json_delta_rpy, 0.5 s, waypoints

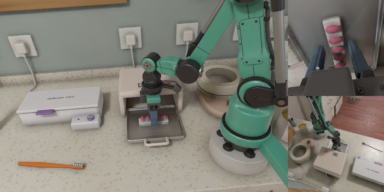R 198 -142 35, 0 0 -100, -8 -100 0, 38. Camera 273 343 461, -9 -81 -58, -99 14 -5

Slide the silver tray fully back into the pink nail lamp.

{"arm": {"position": {"x": 6.3, "y": 86.5, "z": 19.3}, "rotation": {"roll": -0.1, "pitch": 0.2, "yaw": 0.7}, "grip": 0.00}}
